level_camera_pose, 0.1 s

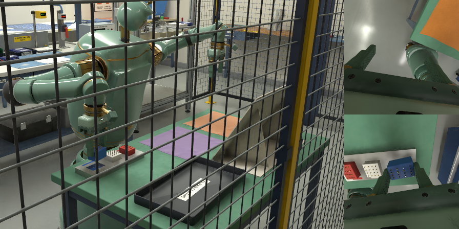R -225 526 1186, 1 100 0, -50 0 -87, 51. L 230 439 1964, 0 100 0, -47 0 -88, 110. Base. Camera 615, 1 32 95, 100 -3 0
R444632547501600500450500413051 L557610741500600500453500412110 B500500500

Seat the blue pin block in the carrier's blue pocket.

R442634549500600500440500420040
